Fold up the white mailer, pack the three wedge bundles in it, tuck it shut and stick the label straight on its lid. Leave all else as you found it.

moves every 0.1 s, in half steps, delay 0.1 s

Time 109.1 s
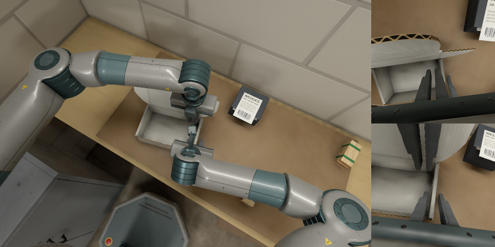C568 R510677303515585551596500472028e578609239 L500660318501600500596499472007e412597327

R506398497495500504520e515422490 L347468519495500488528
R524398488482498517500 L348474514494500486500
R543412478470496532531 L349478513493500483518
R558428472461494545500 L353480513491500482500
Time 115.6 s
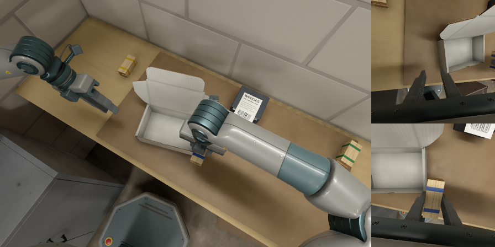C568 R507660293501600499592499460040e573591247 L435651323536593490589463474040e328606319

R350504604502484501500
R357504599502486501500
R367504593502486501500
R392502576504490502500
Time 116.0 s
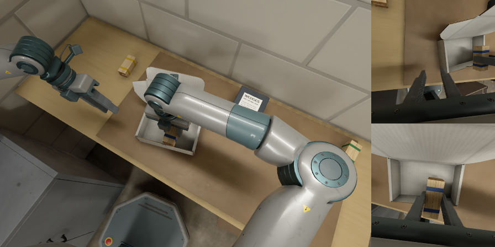C568 R483661309501600499595499467040e552592267 L435651323536593490589463474040e328606319

R417502558504492502500
R453500534
R478498516
R495498504502498501500
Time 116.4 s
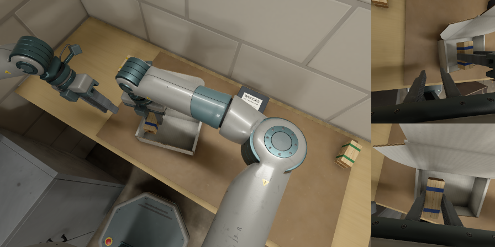C568 R470662319500600500596500472040e542592273 L434651323536593490589463474040e328606319

hold
R501498498
hold
R501506498
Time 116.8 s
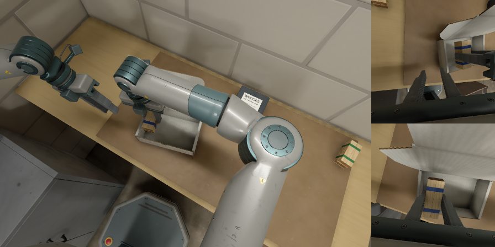C568 R469662319500600500596500472040e541593273 L435651323536593490589463474040e328606319

R502520496
R503540495e499524502
R503562495e497534501
R503578495
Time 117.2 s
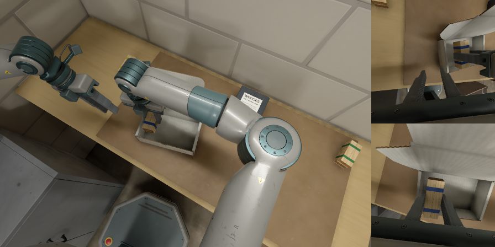C568 R469665319500600500596500472040e541595273 L435651323536593490589463474040e328606319

R502584496
R499574497
R501558498
R502540496
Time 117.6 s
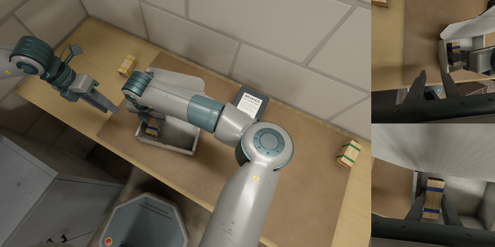C568 R470678319500600500596500472040e541603274 L435651323536593490589463474040e328606319

R502522496
R502510496500500500514
hold
hold
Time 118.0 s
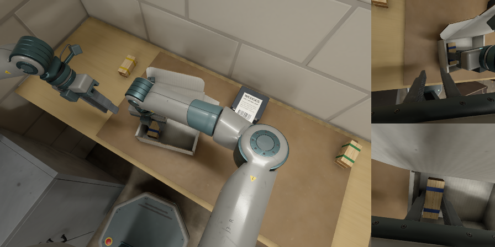C568 R470682319500600500596500472054e541604273 L435651323536593490589463474040e328606319

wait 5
R502498496
R503498495
hold
hold
hold
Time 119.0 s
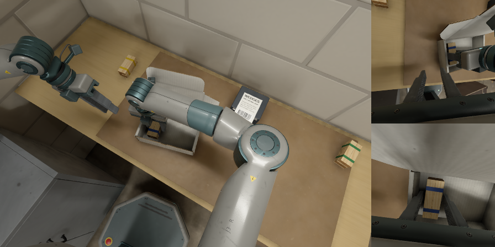C568 R470683319500600500596500472054e541604273 L435651323536593490589463474040e328606319

hold
R501472498 L499504527503502504503
R502442496 L499510563504504509511
R507402495 L497520612506506514500
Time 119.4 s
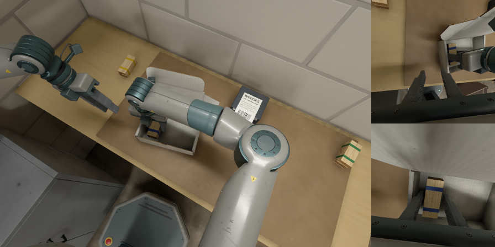C568 R470681319500600500596500472054e541604273 L434652325535593490589464474051e328606319

R519378490501500503497 L498528650509508521508
R552382478502500510500 L495532676509510525500e587492537
R589406464503500515496 L494534687512510529508e604488539
R619436450505500521500 L495534690512510529500e617484539
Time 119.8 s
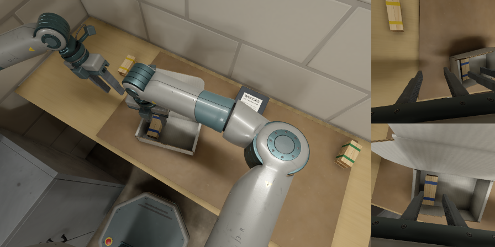C568 R474663317498600501596503472049e545595271 L434656349524597491591474468067e337606324

R635458442508500524500 L496534688515510528506e627480538
R641472439508500524500 L494532682513510527500
R643476440508500524494e628524353 L491528672514508525503
R642476441508500524500e614520348 L491522642511506522500
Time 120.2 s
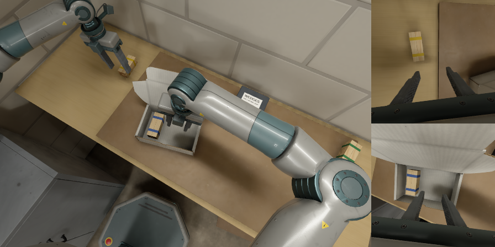C568 R495657309485599505595516473042e568594253 L433662379509599495592489462076e356603330

R643478440506500523500e600516345 L490516608511506517500
R636478440506500523500 L493510564
R626480445506500523500 L497504532
R603482455506500519500
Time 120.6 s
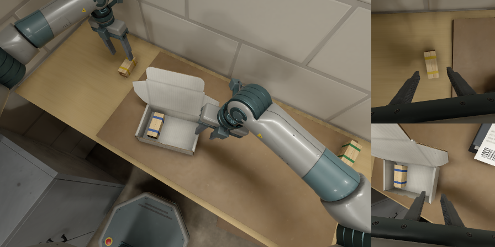C568 R518653300471595508592530474043e585597228 L432665396501600499591499459076e374601332

R579486467504500514497
R547492480 L497498501
hold
hold
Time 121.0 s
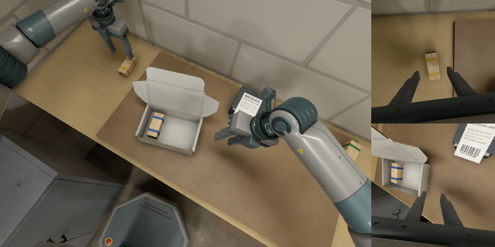C568 R531651295464593511589538475040e592599212 L432665397500600500591500459076e375601332

hold
hold
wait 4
R496498500
hold
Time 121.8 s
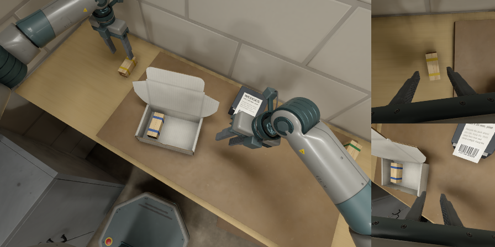C568 R531651295464593510589537474040e592599212 L432665397500600500591500459076e375600332

hold
hold
hold
L497522496
L498548495
